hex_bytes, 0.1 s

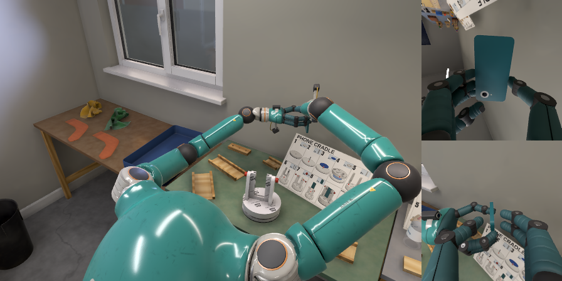R 367 471 990, 17 42 89, 98 -8 -16, 29, tips 0 -23 145, 12 23 147, -12 22 146. L 369 511 1016, 99 -6 -16, 16 -5 99, 51, tips 0 34 145, 12 -34 146, -12 -33 147. Base. Camera 855, -1 52 85, 100 2 0

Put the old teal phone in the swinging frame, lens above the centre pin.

801801854800800800C5F800800800800800800800800800800800800800800800B74800800800800800800800800800800800800
